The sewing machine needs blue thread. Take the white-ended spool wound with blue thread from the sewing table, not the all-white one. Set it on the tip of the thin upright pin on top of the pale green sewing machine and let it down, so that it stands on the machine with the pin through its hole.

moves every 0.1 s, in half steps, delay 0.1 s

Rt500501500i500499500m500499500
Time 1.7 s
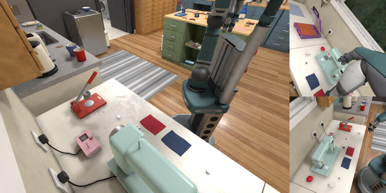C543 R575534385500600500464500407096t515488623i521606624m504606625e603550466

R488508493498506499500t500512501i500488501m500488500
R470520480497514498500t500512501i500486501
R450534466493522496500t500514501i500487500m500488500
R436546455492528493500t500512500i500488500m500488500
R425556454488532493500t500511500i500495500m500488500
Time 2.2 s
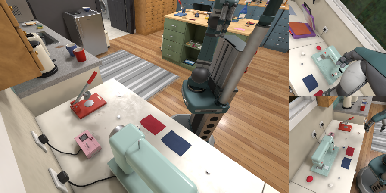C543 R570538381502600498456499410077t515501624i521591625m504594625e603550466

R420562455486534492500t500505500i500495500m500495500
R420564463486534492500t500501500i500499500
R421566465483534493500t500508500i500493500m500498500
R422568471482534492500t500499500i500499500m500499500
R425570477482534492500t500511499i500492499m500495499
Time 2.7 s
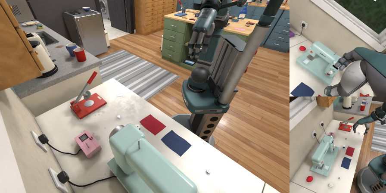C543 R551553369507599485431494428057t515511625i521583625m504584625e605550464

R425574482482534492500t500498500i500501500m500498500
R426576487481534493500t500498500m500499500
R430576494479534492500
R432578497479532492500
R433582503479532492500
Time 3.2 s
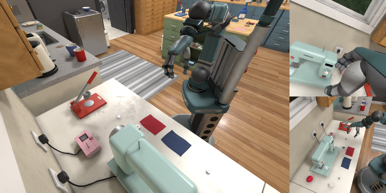C543 R533572363508594466412491453054t515513624i521581625m504581625e607550463

R437584509479532492500
R439586518478532494500
R441588521478532494500
R444590528478532494500
R448592534478532494500
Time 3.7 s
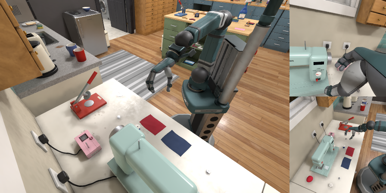C543 R517594364502585448402491481054t515512624i521582625m504582625e608550461

R450592542478532494500
R451592548478530494500
R454594552480530495500
R456592555480530498500
R457588558482528499500
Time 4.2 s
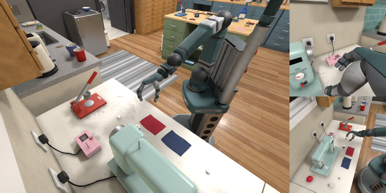C543 R504617374490573432401496510054t515512624i521582625m504582625e605549456

R455582557485526498500
R456570548489522498500
R462556538494516499500
R475534527498510499500
R489514515500504500500
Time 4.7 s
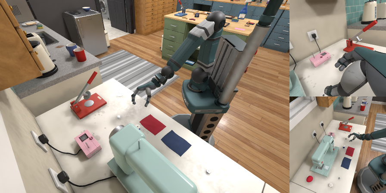C543 R492638386476565427405500531054t515512624i521582625m504582625e593549449

hold
hold
R499500502
R499504502
R500518500e500518500
R500534500e500536500
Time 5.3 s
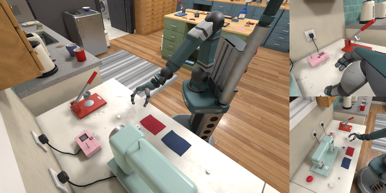C543 R492639387475565428405500532054t515512624i521582625m504582625e591549448

R500548500e498546499
R500554500e491546495
R500552500e493544496
R500542500e498542499
R500538500e502542501
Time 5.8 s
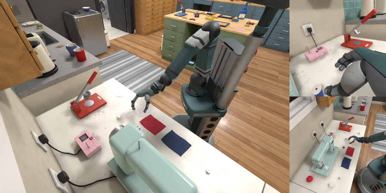C543 R492651387475565428405500532054t515512624i521582625m504582625e590559447

R500536500e505542503
R500528500e510540506
Re509524505
hold
hold
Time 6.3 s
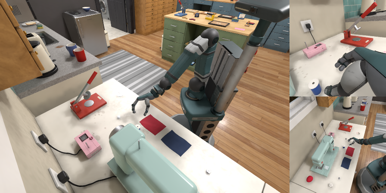C543 R492658387475565428405500532054t515512624i521582625m504582625e592569448

hold
hold
R502508489500498500500t500501500i500499500
R500516477500494500500t500508500i500495500m500498500
R498524464500492500500t500501500i500499500m500499500
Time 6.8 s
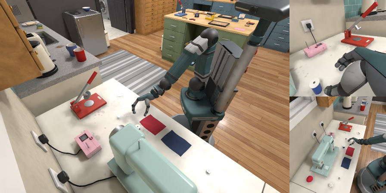C543 R492659387476565428405500532054t515512624i521581625m504582625e591569447

R496530459500492500500t501509499i500494500m500496500
R494534455500492500500t500498500i500501500m500499500
R492536454500492500500i500501500
R492534458500494500500
R492530465500494500500
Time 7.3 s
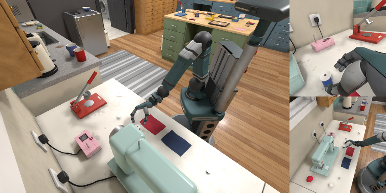C543 R490668375482565426403500524048t515515624i521579625m504579625e580571441

R493522473
R497518482
R499508490497498501500
hold
R500500500500500500500
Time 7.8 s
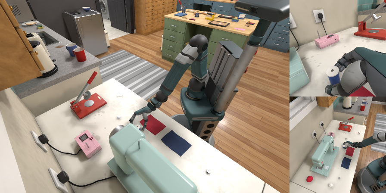C543 R489672370484564425402500522050t515514625i521579625m504579625e574573435

hold
Rt500505500i500495500m500495500
hold
Rt500505500i500495500m500495500
Rt500505500i500495500m500495500
Rt500504500i500495500m500495500
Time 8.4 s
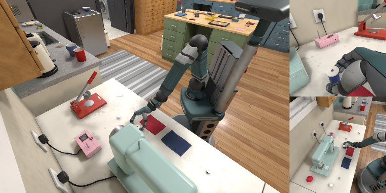C543 R489672370484564425402500521039t515519625i521574625m504574625e573573435

Rt500504500i500495500m500495500
Rt500505500i500495500m500495500
Rt500505500i500494500m500495500
Rt500500499i500499500m500495500
Rt500503499i500498499m500499500
